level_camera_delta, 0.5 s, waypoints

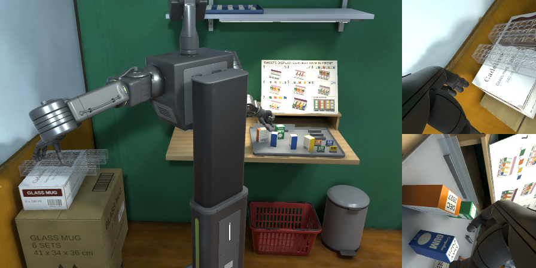R 350 701 1688, 59 76 -26, 40 1 92, 32, tips 13 9 105, 13 69 105, 5 37 62, -8 34 56, -18 33 50. L -555 621 1193, 0 100 0, 92 0 -40, 81, tips 13 10 103, 18 -89 104, 3 -90 105, -11 -90 102, -24 -88 86. Base. Camera 802, 0 40 92, 100 0 0

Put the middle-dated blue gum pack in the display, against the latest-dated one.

R510509492500495497499t500500500i500500500m500500500r500500500l500500500 L500500501500500500500 B500500500
